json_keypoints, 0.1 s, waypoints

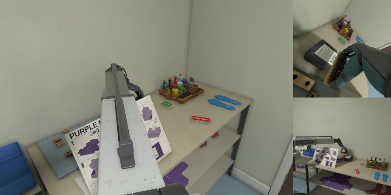R 707 -512 161, 0 0 -100, -1 -100 0, 93, tips 15 -15 120, 22 108 117, 4 106 122, -12 101 120, -28 99 100. Base. Camera -53 74 675, 65 -60 -46, -68 -73 -2
{"arm": {"points": [707.3, -512.3, 281.3, 707.8, -455.7, 161.3, 707.0, -568.8, 161.2], "thumb": [15.3, -14.7, 119.8], "index": [21.5, 107.5, 117.5], "middle": [4.1, 106.2, 122.4], "ring": [-12.1, 101.1, 119.8], "little": [-28.2, 98.6, 100.1]}, "base": [0.0, 0.0, 0.000]}

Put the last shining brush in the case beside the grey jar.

{"arm": {"points": [708.2, -511.2, 282.0, 707.1, -455.6, 161.7, 707.2, -567.9, 162.2], "thumb": [13.6, -5.7, 120.9], "index": [21.3, 95.1, 121.0], "middle": [4.2, 101.0, 123.4], "ring": [-12.2, 101.2, 119.8], "little": [-28.1, 98.6, 100.1]}, "base": [2.4, -82.4, 0.002]}
